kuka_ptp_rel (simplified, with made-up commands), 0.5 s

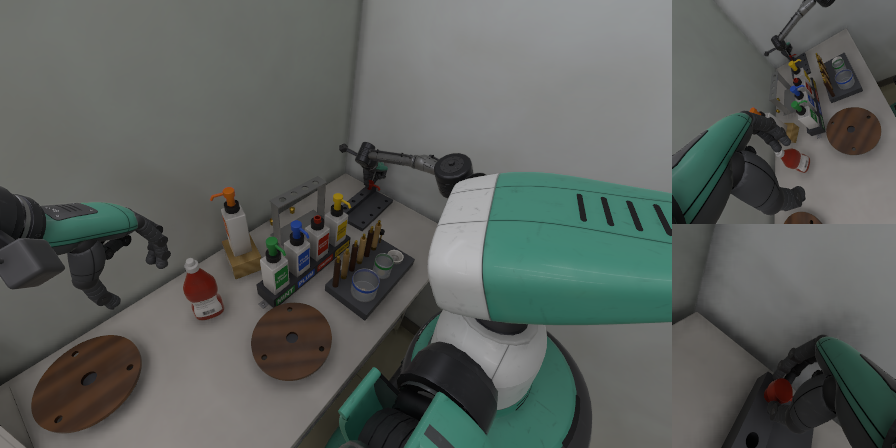R joints 104 41 -122 44 72 -71 96, 642 -539 66, 1 -5 -100, 12 -99 5, 25, tips 15 24 124, 24 63 126, 7 66 125, -10 40 65, -21 39 59. L joints 148 66 -99 79 134 -102 -40, 430 328 463, 0 0 -100, -35 94 0, 53, tips 16 -13 125, 24 -81 126, 7 -81 126, -10 -40 66, -21 -39 60. Torso joints 208. Base. Camera 97 348 800, 45 -57 -69, -74 -67 7

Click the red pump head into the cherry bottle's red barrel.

R: PTP_REL {A1 4.12, A2 1.75, A3 1.06, A4 3.22, A5 -1.06, A6 -3.76, A7 -1.20}
R: GRIP(8.4)
R: SET_thumb({thumb_x 0.6, thumb_y 3.4, thumb_z -0.1})
R: SET_index({index_x -0.5, index_y -2.3, index_z -0.2})
R: SET_middle({middle_x -0.9, middle_y -1.4, middle_z -0.5})
R: SET_ring({ring_x 0.0, ring_y -0.1, ring_z -5.0})
R: SET_little({little_x 0.1, little_y 0.8, little_z -3.9})
L: GRIP(53.7)
